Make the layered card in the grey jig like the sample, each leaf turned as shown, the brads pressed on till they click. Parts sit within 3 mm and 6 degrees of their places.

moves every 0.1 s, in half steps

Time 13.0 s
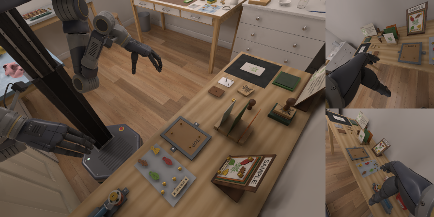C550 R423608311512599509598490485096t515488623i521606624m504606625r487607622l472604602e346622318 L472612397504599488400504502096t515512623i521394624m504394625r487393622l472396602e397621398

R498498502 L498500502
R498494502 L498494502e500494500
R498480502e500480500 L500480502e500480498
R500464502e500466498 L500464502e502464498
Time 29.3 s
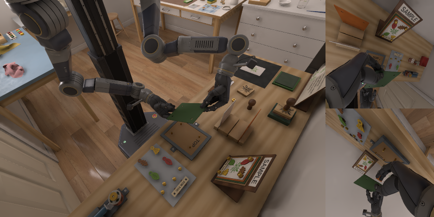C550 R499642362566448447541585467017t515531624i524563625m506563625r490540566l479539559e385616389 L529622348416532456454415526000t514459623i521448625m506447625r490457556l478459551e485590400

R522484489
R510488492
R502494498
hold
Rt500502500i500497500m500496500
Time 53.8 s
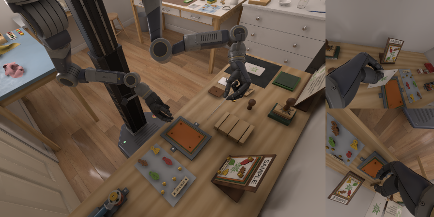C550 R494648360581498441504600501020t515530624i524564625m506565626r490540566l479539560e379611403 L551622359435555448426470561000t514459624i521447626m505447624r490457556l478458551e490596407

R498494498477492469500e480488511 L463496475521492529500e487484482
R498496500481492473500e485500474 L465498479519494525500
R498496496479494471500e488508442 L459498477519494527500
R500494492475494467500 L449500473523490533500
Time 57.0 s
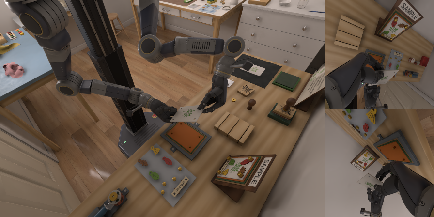C550 R502639355573446458543584468015t515531625i524561626m506561626r490540566l479539559e383615389 L526623348417532455454415526000t514459624i523448625m506446625r490457556l478458551e482589400

Rt500509499i500494499m500493499r500500501
Rt500507500i500495500m500494500
R498500502t500505500i500495500m500495500
Rt500504500i500496500m500495500
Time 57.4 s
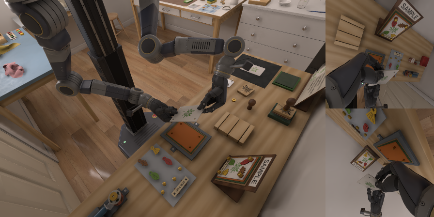C550 R502639355573446458543584468001t515539625i524555626m506555626r490540566l478539559e383615389 L526623348417532455454415525000t514459624i523448625m506446624r490457556l478458551e482589400

Rt500502499m500499499
Rt501512496i499496498m499495497r500500499l501500499
Rt502521492i498492497m499491495r500500497l501500497
Rt503526488i497489495m499488493
Rr500500497l501500497
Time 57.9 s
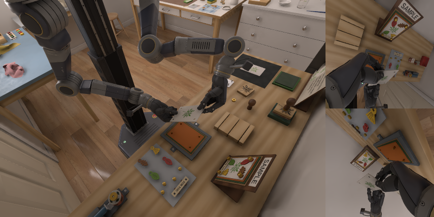C550 R502639355573446458543584468000t515542624i523554625m506554625r490540564l479539557e383615389 L526623348417532455454415526000t514459624i523448625m506446624r490457556l478458551e482589400

Ri497488495m499487494r500500497 Lt502482493i499510496m499508496
Rt503524489r500500497l500500498 Lt501494498i500503499m500503499
Rm498487493r500500497l500500498 Lt500501500i499499500m500499500
Lt500502500i499498500m500498500
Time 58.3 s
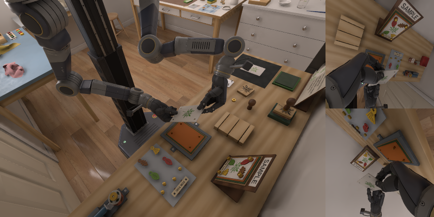C550 R502639355573446458543584468000t515542624i523554625m507553625r490540560l479539554e383615389 L526623348417532455454415525000t515460624i523447626m506446625r490457556l478458551e482589400

Rr500501497l500501498 Lt500502500i500497500m500496500
Lt500503500i500496500m500496500
Lt500507500i500492500m500494500r500502504l500501501
Rm501488494r499501499l500501499 Lm500495500r500501503l501502505
